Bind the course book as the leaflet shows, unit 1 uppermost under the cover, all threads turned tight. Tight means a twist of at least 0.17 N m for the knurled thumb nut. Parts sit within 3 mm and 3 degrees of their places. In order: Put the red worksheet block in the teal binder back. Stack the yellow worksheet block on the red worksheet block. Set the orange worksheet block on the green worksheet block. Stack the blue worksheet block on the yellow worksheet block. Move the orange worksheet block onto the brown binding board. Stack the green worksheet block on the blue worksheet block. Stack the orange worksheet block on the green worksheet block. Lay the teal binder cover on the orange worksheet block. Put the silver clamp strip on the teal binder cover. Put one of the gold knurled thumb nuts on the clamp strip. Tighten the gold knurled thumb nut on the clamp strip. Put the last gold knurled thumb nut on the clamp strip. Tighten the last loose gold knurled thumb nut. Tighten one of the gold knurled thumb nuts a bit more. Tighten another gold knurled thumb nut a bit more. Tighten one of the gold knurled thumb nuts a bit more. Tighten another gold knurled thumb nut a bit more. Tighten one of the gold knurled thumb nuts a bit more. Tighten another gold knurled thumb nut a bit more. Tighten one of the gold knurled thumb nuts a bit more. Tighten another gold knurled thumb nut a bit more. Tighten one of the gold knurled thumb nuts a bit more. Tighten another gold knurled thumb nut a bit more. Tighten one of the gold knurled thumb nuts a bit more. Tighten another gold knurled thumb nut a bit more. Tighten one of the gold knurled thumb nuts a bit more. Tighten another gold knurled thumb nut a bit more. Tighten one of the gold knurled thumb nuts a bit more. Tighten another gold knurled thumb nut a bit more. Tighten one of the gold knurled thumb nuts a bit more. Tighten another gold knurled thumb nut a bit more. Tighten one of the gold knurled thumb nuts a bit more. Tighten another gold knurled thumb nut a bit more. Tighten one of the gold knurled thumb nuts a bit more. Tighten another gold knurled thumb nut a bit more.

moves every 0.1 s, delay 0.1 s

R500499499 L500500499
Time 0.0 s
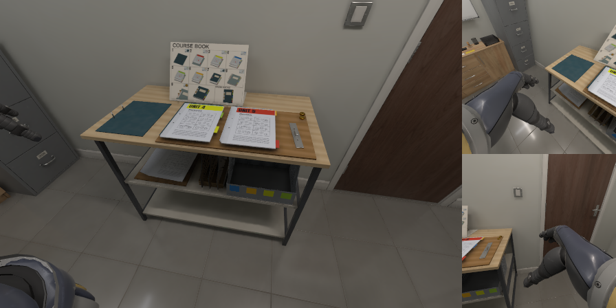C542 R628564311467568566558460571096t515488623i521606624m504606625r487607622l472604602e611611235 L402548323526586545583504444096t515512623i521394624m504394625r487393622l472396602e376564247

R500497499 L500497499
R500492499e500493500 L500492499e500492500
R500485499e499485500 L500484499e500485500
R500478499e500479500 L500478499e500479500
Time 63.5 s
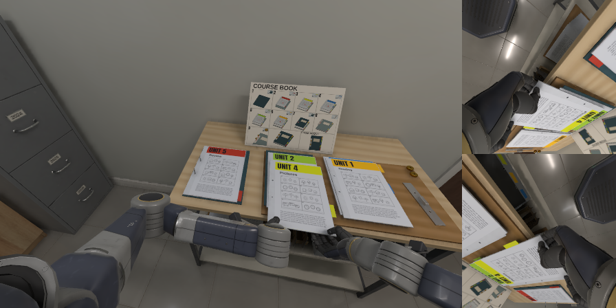C542 R574638321484527595505596474000t522567604i521576626m503575627r488578622l472580609e628573228 L539638327549527583513404523000t522432605i521424626m503424627r487421622l472420610e450606311

R499482499 L499482500
R500477499 L499477500
R499479499 L499480499
R499485499 L499486499
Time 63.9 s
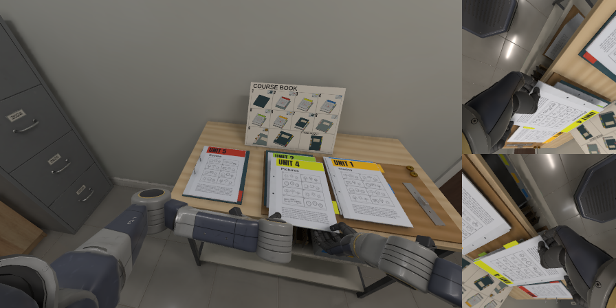C542 R574630320484527595505596474000t522567604i521576626m503575627r488578622l472580609e629564229 L539629327549527583513404523000t522432605i521424626m503424627r487421622l472420610e451603313

R499492499 L499492499
Rr499500499
hold
Rr499499499
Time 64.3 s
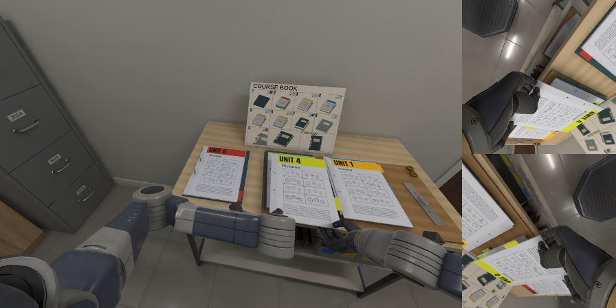C542 R574627320484527595505596474000t522567604i521576626m503575627r488578622l472580609e629562229 L539627327549527583513404523000t522432605i521424626m503424627r487421622l472420610e452602314

R499499499501500501500r499498500 B500501500
Rr500497500 B500506500
Rr501496501 L498499500 B501513500
B501514500
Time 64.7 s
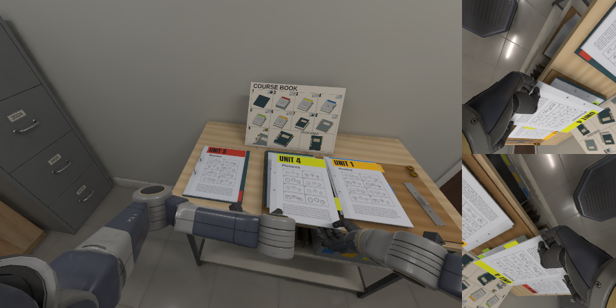C542 R574627321484526595504596474000t522567604i521576626m503575627r487578621l472580609e627562229 L539627327549527583514404523000t522432605i521424626m503424627r487421622l472420610e450602314

hold
hold
hold
R503500498 L503499498500500500500
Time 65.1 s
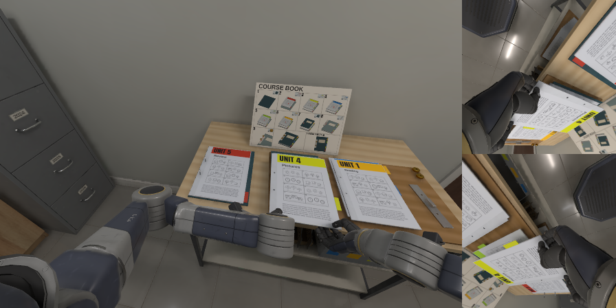C542 R575627320484527595505596474000t522567604i521576626m503575627r487578622l472580609e630562228 L540627327549526583513404523000t522432605i521424626m503424627r487421622l472420610e453602313

hold
hold
hold
hold
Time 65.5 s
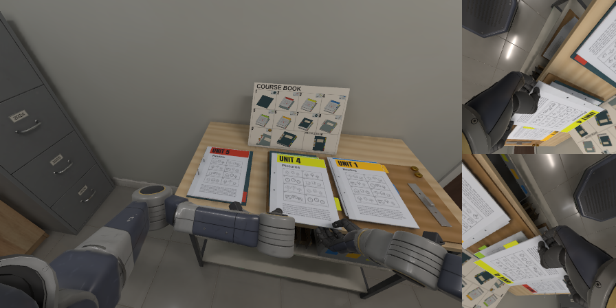C542 R574627320484527595505596474000t522567604i521576626m503575627r487578622l472580609e629562229 L539627327549527583513404523000t522432605i521424626m503424627r487421622l472420610e452602314

hold
R490499503 L490499503500500500500
R478499509 L478499509
R465499515500500500500 L465500515
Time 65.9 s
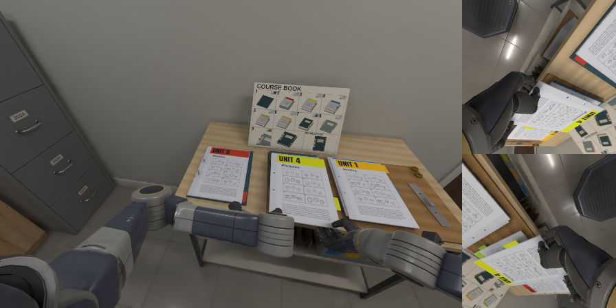C542 R572627321484526595504596474000t522567604i521576626m503575627r487578622l472580609e628563231 L537627328549527583514404524000t522432605i521424626m503424627r487421622l472420610e450602314

R456500519 L456500519499500499500
R452500520500500501500 L452499520
R452499520499500501500 L452499520
R452499520 L452499520499499500500
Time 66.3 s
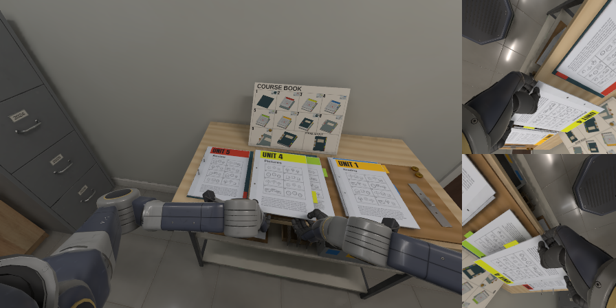C542 R556627329484527595505596473000t522567604i521576626m503575627r487577622l472580609e624572253 L521627335549528582514404525000t522432605i521424626m503424627r487421622l472420610e430602310

R452500520500500501500 L452499521r500502499
R452500520 L452499521r500503499
R452499520500500501500 L452499520r500504498
R453499520 L453499520499500500500
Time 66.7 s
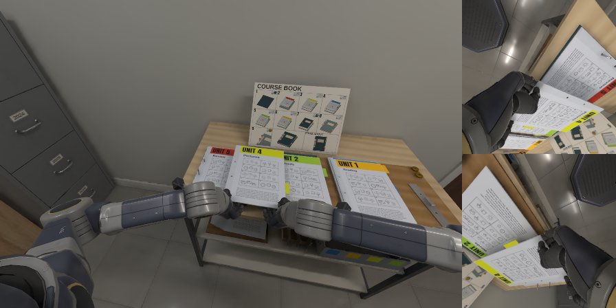C542 R535628338484529594504596471000t522567604i521576626m503575627r487577622l472580609e610578277 L500627345548530582514405526000t522432605i522424626m503424627r487421622l472420610e409599300

R454500519500500501500 L454499520r501505499e468491470
R456501518500500501500 L456500520e473493470
R460502517500500501500 L459501518500500499500e479493473
R469505514 L469504514
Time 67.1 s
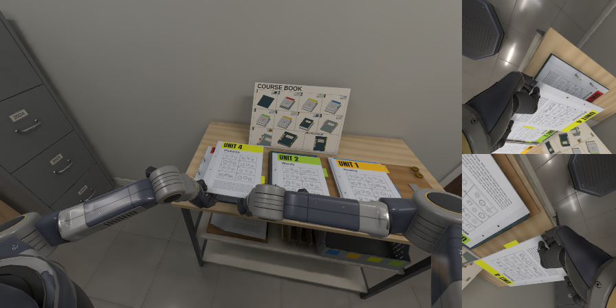C542 R513628349484530594504595470000t522567604i521576626m503575627r487577622l472580609e588580294 L478627355548531582515405527000t522432604i522424626m503424627r488421621l472420610e392594284

R479509510 L479508510500499499500
R488508506 L488508506
R494506503 L493506503
R498503501 L497503501
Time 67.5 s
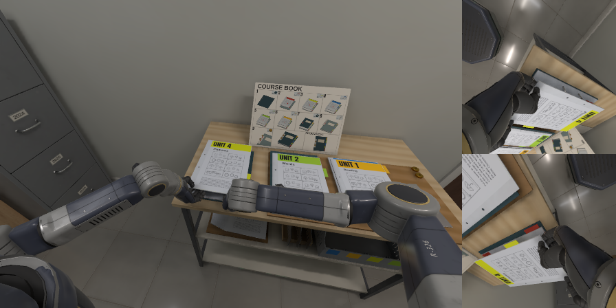C542 R504631353484530594504595470000t522567604i521576626m503575626r487577622l472580609e581582297 L469630359548531582514405528000t522432604i522424626m503424627r488421621l472420610e390594280

hold
R501499499
hold
hold
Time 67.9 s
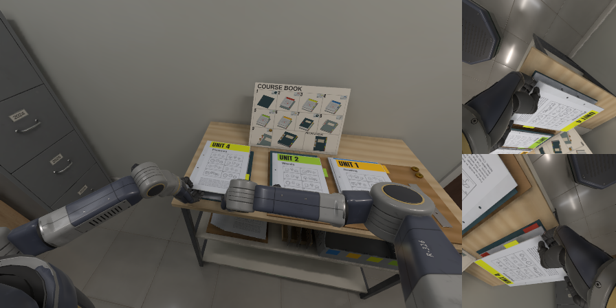C542 R503633354484530594504595470000t522567604i521576626m503575627r487577622l472580609e580582297 L468632360548531582514405528000t522432604i522424626m503424627r488421621l472420610e390594280

hold
L501498499
R502499499
L502498499
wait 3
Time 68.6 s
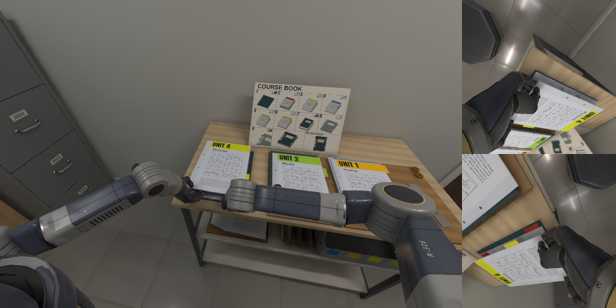C542 R504632354484530594504595470000t522567604i521576626m503575626r487577622l472580609e581582297 L469631360548532582515405528000t522432604i522424626m503424627r488421621l472420610e390594280

R500498498500500499500 L500500498500500498500
R500497498500500498500 L500500498500500497500
L500500498
hold
hold
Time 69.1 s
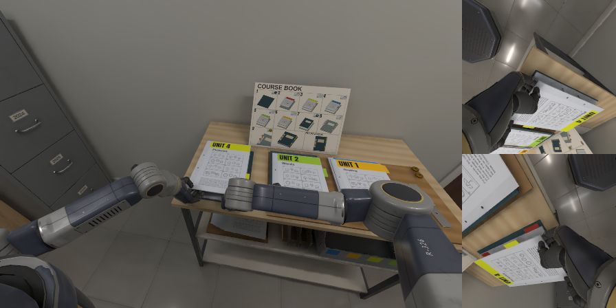C542 R504632353484531594506595469000t522567604i521576626m503575626r487577622l472580609e580581298 L468632360549531582513405528000t522432604i522424626m503424627r488421621l472420610e390595279

hold
R501500499500500501500 L501499499500500499500
R501501499499500501500 L501500499499500499500
R501503500498500501500 L501502500498500499500
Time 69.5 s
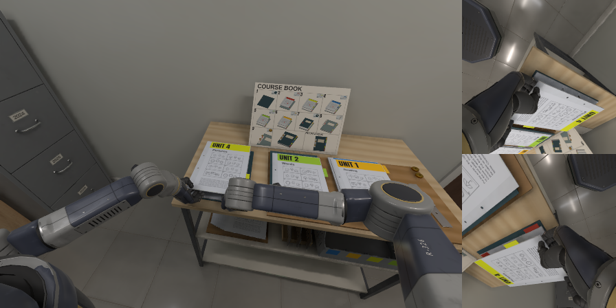C542 R504632353484532593506595469000t522567604i521576626m503575626r487577622l472580609e580581298 L469632360549531582513405529000t522432604i522424626m503424627r488421621l472420610e390595279

R501504500497500501500 L501504500497500500500
R501505500497500501500 L500504500496500500500
R501505500497500502500 L500505500496499500500
R501504500497500502500 L500504500497499500500
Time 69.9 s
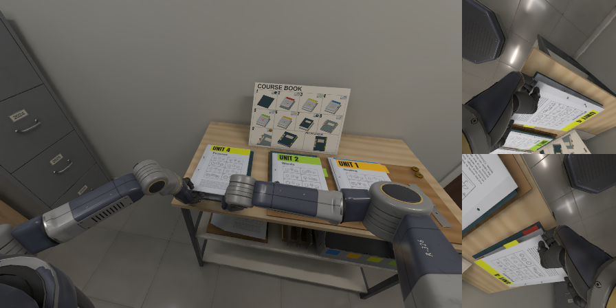C542 R504635354484537591505593463000t522567604i521576626m503575626r487577622l472580609e580582297 L469635360548537580514407535000t522432604i522424626m503424627r488421621l472420610e391594282

R501503500498500501500 L501504499497500500500
R501502499
R501501499499500500500
hold
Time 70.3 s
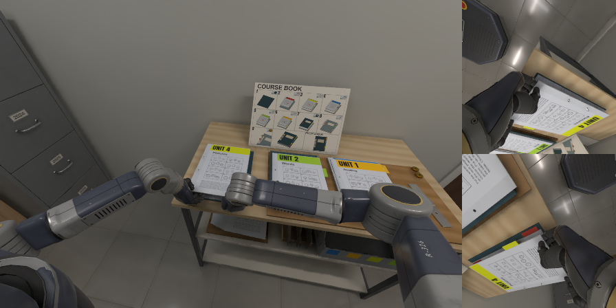C542 R504636354483539590504592461000t522567604i521576626m503574626r487577622l472580609e580583297 L469636360548539579514408537000t522432604i522424626m503424627r488421621l472420610e391593283

hold
Rt503514483i500488498m500489497r500500499 L500499499t503485483i500511499m500512497r500501500
Rt501505495i500496500m500496499r500500499 Lt501494495i500504500m500504500
Rt500499500i500501500m500501500r500501500l500501500 Lt500501500i500499500m500499500r500499500l500499500
Rt500498501i500502500m500502500r500502501l500503500 Lt500502501i500498500m500498500r500498500l500497500
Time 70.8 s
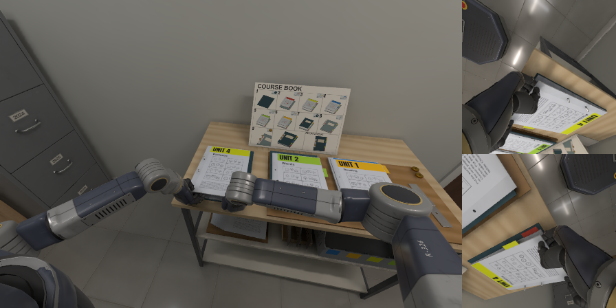C542 R504636354484540590504592460000t522567604i521576626m503575626r487578622l472580609e580583297 L469636360548539579514408537000t522432605i522423627m503423627r488420621l472420610e391594283

Rt500497501i500503500m500503500r500503501l500504500 Lt500503501i500497500m500497500r500497500l500497500
Rt500497501i500504500m500504500r500504500 Lt500504501i500496500m500496500r500496500l500495500
Rt496470515i500509499m500510499r500507499l500508499 Lt496532515i500492499m500492499r500490500l501493499
Rt495463518i500506500m501510499r500504499l500505500 Lt495538517i499495499m501493498r500494500l501496500
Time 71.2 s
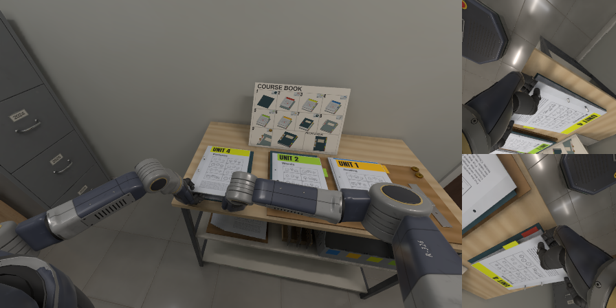C542 R504636354484540590504592461000t522564605i521580626m503577626r487581623l472584609e580583297 L469636360548539579513408537000t522435606i522419627m503421627r488417621l472416610e391594283

R500500498t495468514i500502500m501510499r500499499l500501500 Lt496533513i499499499m501493498r500499500
Rt497477506i500496500m501509499r500495500l500498500 Lt497522506i500504500r500504500l500502500
Rt498486502i500494499m501510499r500494500l500496500 Lt498513503i500506500m501493499r500506500l500503500
Ri500494500l500494500 Lt499509502i500506500r500506500l500504500
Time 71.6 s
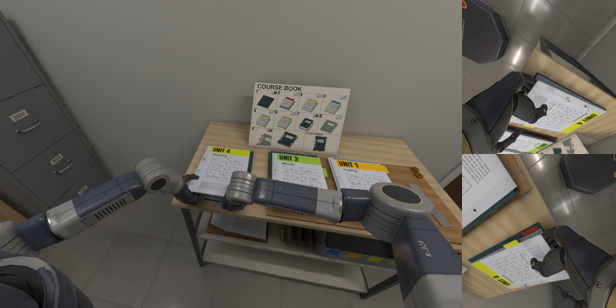C542 R504636354483539590504592461041t517526623i521584626m504580625r487582622l472587609e580583298 L469636361548538579513408537042t516474623i521416625m504419625r488413621l473412610e391594283

Rt499495501m500511501l500496500 L500501498m501492500r500506500l500505500
R501502497l500496500 L500501497r500505500l500505500
R501503495m500512501 L499502496t500501500m500491501
R500506490i499499500 L498503491
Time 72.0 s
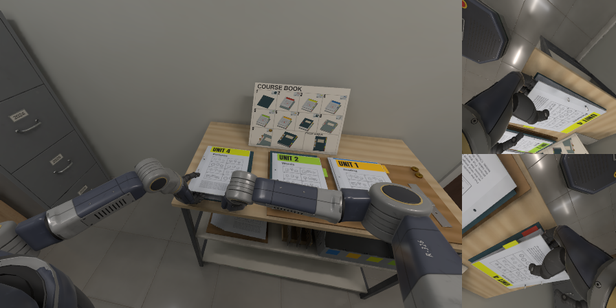C542 R504636354483539591504592461048t515516624i521578626m504581625r487579622l472581609e580583298 L469635360548538579513408537048t515483625i521422626m505418624r488420622l473419609e391594282

R499509486m500512501 L498504487t500501500m500490501
R498509485m500514501 L499503487r500502500
R499507489 L499502489i500501500
R499506489 L500502490r499500500
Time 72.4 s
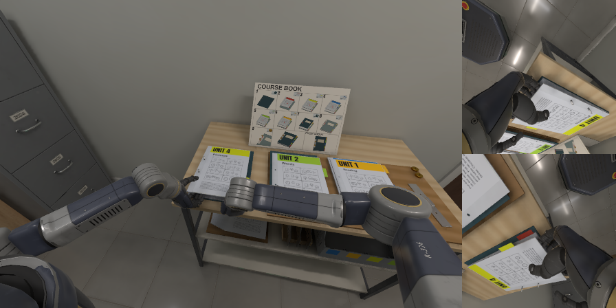C542 R503637350484539591504592461048t515516625i521578626m504582625r487579622l472580609e580584297 L468637356548539579513408537051t515484625i521421626m504414625r488422622l473420609e390594280

R498506486m499514501 L499502489m499495501r500499500
R497505481m499516501 L498502483i500502500
R496505475i501500500 L497502477m499494500
R495505471m499518501 L496502474
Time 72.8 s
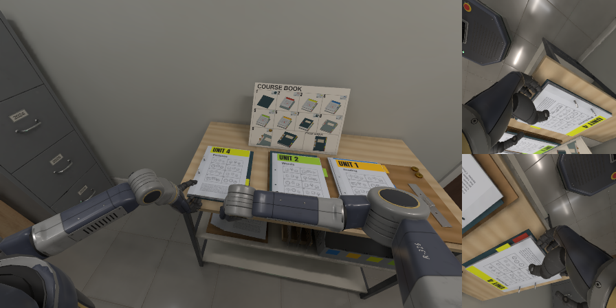C542 R502638345484539591504592461047t515516625i520578626m505579625r487578622l472580609e580585297 L467637350548538579513408537049t515484625i521422626m504416626r488422622l473420609e387595273

R496505471m498519500 L496500476m500500499
R498503483e497500501 L498499485m500505500
Rm500494500 Lm500508500
R500499499m501484500 Lm500508500
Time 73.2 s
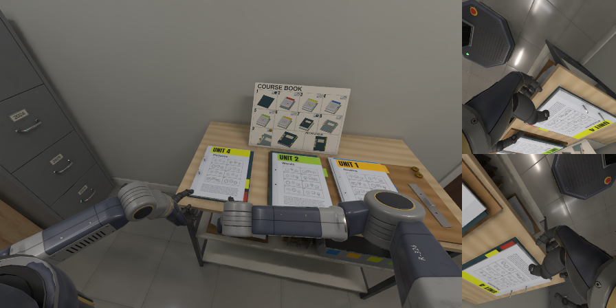C542 R501639336484540590504592460056t515516625i521578626m503597626r487578622l472580609e579586297 L465637343548539579513408537051t515484625i521423626m504413625r488422622l473420609e386595268

Rm501483500 L501500499m500507500
Rm501489499
B500496500
B500486500
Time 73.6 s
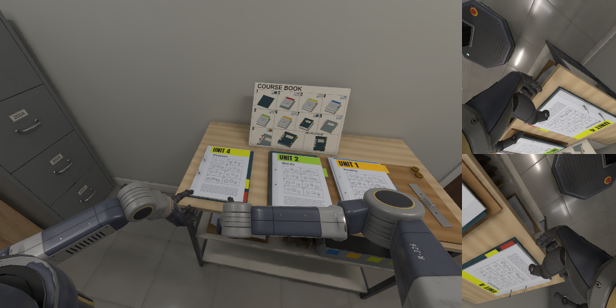C542 R500639336484540590504592461047t515516625i521578626m504579625r487578622l472580609e579586297 L465638342548539579513408537046t515484625i521423626m504422625r488422622l473420609e386595267

B500473500
B500462500
B501452500
B501444500
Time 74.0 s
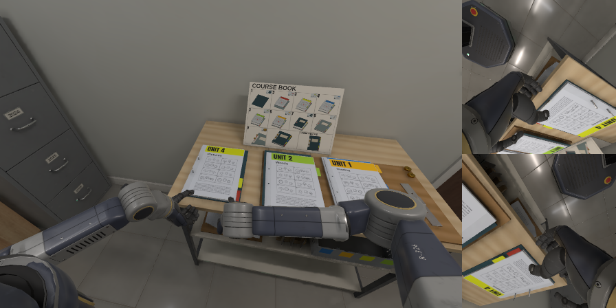C542 R501639336484540590504592461047t515516625i521578626m504578625r487578622l472580609e583586296 L466638342548539579514408537046t515484625i521423626m504422625r488422622l473420609e390595267

B500439500
B500437500
B501437500
B501440499
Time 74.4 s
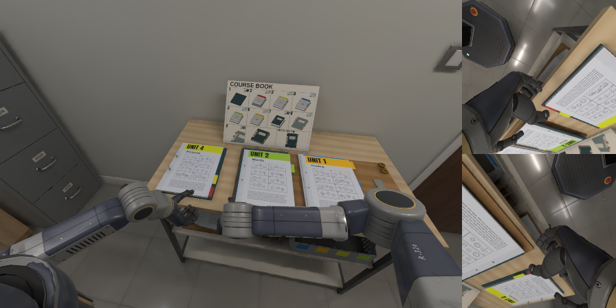C542 R501639336484540590504592461047t515516625i521578626m504578625r487578622l472580609e579586297 L465638342548539579514408537046t515484625i521423626m504422625r488422622l473420609e386595267

B500445499
B500453500
B500462500
B500474500
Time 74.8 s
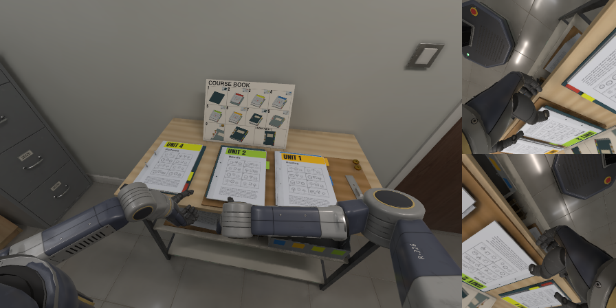C542 R500639336483539590504592461047t515516625i521578626m504578625r487578622l472580609e579586297 L465637342548539579514408537046t515484625i521423626m504422625r488422622l473420609e386595267

B500486500
hold
hold
hold
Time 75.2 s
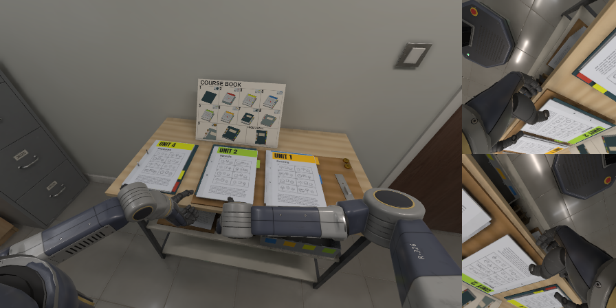C542 R500639336483539590504592461047t515516625i521578626m504578625r487578622l472580609e578586297 L465637342548539579514408537046t515484625i521423626m504422625r488422622l473420609e385595268

hold
hold
Rt508505500i500493500m500492500r500493500l500493500
Rt515516500i500489499m500491500r500490500l500488500
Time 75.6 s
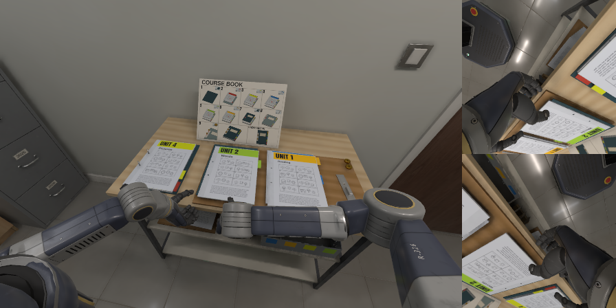C542 R500639336484540590504592461046t515516625i521578626m504577625r487578622l472580609e579586297 L465638342548539579514408537046t515484625i521423626m504422625r488422622l473420609e385595267

Rt515526495m500491500r500490500l500489500
Rt512532489i500495500r500493500
Rt508532485
Rt506526486
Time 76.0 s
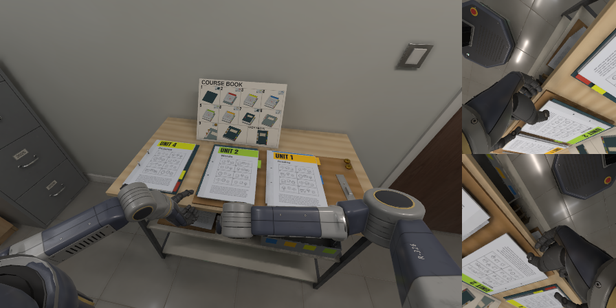C542 R500639336484540590504592461006t533547618i521567625m504567625r487567622l472568609e579586297 L465638342548539579513408537046t515484625i521423626m504422625r488422622l473420609e386595267

Rt504517490
hold
Rt502504497
hold
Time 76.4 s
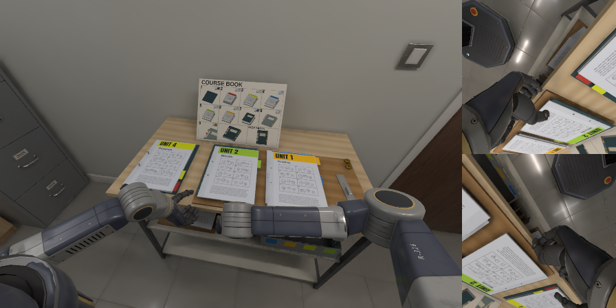C542 R500639336484540590504592461000t538568606i521567626m504567625r487566622l472568609e579586297 L465638342548539579513408537046t515484625i521423626m504422625r488422622l473420609e386595267

Rt502501499
hold
R501498500500501501500t502500500 Lt500496500i500505500m500504500r500504500l500503500
R503494505501505505500 L504499498t500490500m500510500r500511500l500511500
R505488510501510511500t502500500 L507500496t500495500i500506500m500505500r500507500l500510500
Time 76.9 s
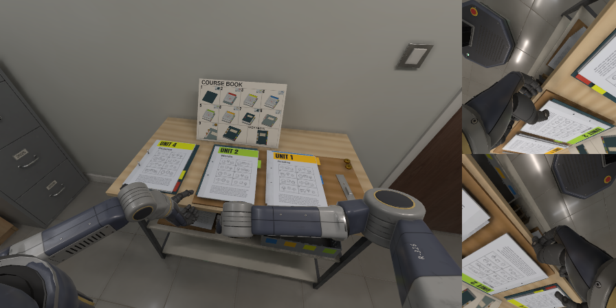C542 R501639336484539591502592461000t541569605i521567626m504567625r487566622l472568609e579586297 L465638342548539579514408537042t515482625i521425626m504425625r488424622l473422609e386595267

R508481518501516518500t502500499 L513500493501500500500t500495500i500506500m500505500r500505500l500504500
R511476524502521524500 L517500491t500497499i500503500m500501500r500502500l500502500
R514476527502524526500t502500499 L521500490502500500500t500488497i500506499m500504499l500501500
R515477528502524526500 L524501489502500500500t500497499i500503499m500501499
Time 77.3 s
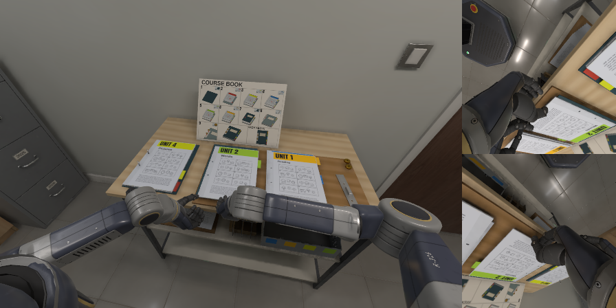C542 R506629347501535594460586469000t543569604i521567626m504567625r487566622l472568609e586591291 L472638339548537579514407535026t515473624i521432625m504431625r488431622l472430609e388599271

R516479528502524526500t502500500 L526501487502500500500t500493499i500505499m500503500
R518480528503524526500t502500500 L526501487t500504501i500498500m500500501
R521482529503523526500t502500499 L526501487502500500500e518518513
R523484529502523526500 L526500488i500497501e520518512
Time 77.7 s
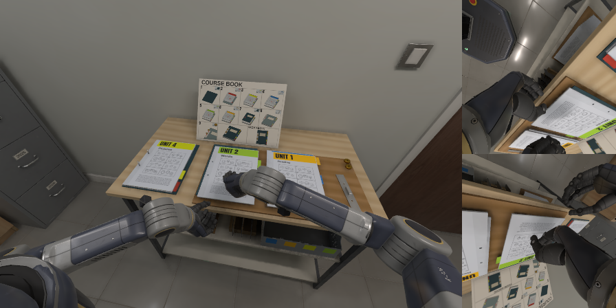C542 R513621358519536591426566490000t546569604i521567626m504567625r487566622l472568609e589597287 L482639335548536580514407534021t515470623i521434625m504433625r488432622l472430609e393603275

R524487528502523526500t502500499 L526501488502500500500e521516513
R526489528502524526500 L525501488
R527491528502524526500 L525501487502500500500
R528493528503523526500t502500499 L525501487
